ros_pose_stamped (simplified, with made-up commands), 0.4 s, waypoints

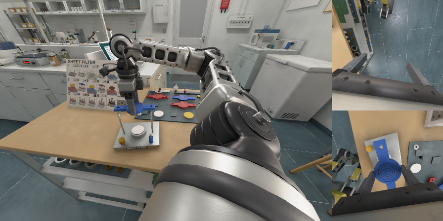R 364 -343 965, 0 0 -100, 53 -85 0, 71. L 406 224 1171, 0 0 -100, 0 100 0, 110. Base. Head -62 36. Camera 81 -77 1211, 38 -71 -59, -88 -47 0
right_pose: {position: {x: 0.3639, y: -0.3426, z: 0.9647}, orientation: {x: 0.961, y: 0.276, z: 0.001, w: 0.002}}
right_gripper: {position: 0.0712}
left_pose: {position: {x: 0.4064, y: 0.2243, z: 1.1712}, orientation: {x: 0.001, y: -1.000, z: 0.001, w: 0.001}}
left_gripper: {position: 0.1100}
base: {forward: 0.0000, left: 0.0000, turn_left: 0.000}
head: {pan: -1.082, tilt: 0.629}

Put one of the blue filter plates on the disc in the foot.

right_pose: {position: {x: 0.3619, y: -0.3325, z: 0.9627}, orientation: {x: 0.961, y: 0.276, z: 0.001, w: -0.003}}
right_gripper: {position: 0.0612}
left_pose: {position: {x: 0.4065, y: 0.2241, z: 1.1710}, orientation: {x: 0.001, y: -1.000, z: 0.001, w: 0.000}}
